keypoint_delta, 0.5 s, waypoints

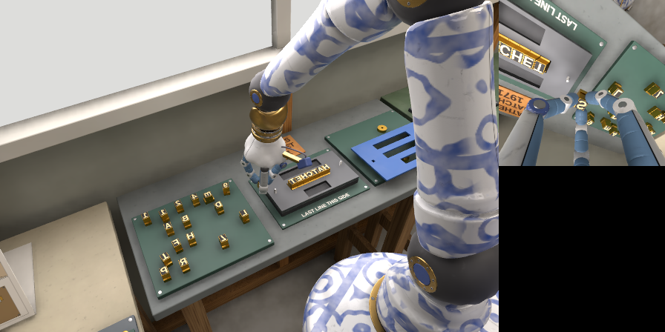R -8 597 562, -9 99 6, -88 -5 -47, 15, tips 0 -14 146, 14 7 147, -15 8 147. Base. Camera 665, -4 69 72, 100 6 0

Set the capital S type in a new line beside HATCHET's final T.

R560505559484498501509500516t500507497i487496494m513494493 B500500500
